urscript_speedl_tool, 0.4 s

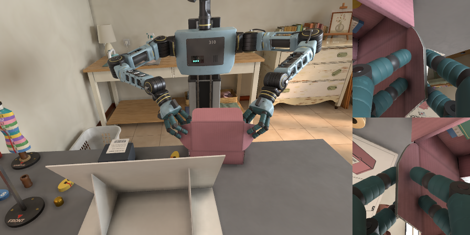R 2 428 678, 48 71 -52, 71 3 71, 6, tips 19 -16 131, 19 6 131, -19 16 131, -19 -7 131. L 250 429 660, -53 71 -47, 63 -4 -77, 8, tips 18 16 132, 19 -8 131, -19 -11 131, -19 8 131. Base. Camera 1332, -3 47 88, 100 6 0

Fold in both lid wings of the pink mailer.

speedl(in_tool([0.002, 0.046, 0.003, 0.85, -0.12, 0.78]), a=5) # right
rq_move(255) # right
set_thumb([0.000, 0.028, -0.012]) # right
set_index([0.000, -0.031, -0.020]) # right
set_middle([0.000, -0.041, -0.017]) # right
set_ring([0.000, 0.031, -0.021]) # right
speedl(in_tool([0.002, -0.043, 0.002, -0.79, -0.14, -0.72]), a=5) # left
rq_move(255) # left
set_thumb([0.000, -0.031, -0.013]) # left
set_index([0.000, 0.033, -0.020]) # left
set_middle([0.000, 0.043, -0.021]) # left
set_ring([0.000, -0.033, -0.019]) # left
set_base([0.000, 0.000, 0.000])
